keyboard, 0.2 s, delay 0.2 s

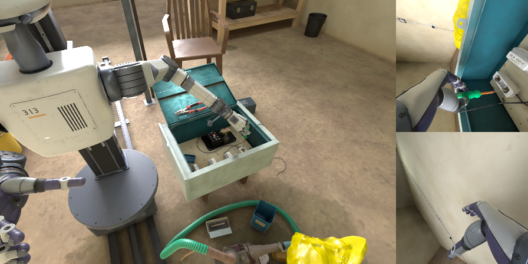R -216 277 127, 100 -1 -6, -6 -41 -91, 96, tips 15 -12 123, 21 106 124, 4 106 125, -13 107 122, -28 104 102. L 245 814 798, 63 74 23, -44 9 89, 10, tips 16 -34 124, 23 -57 125, 7 -61 126, -10 -42 56, -22 -42 51. Base. Camera 1200, -2 71 70, 100 2 0

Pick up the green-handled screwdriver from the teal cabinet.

L> w1 e6 x10
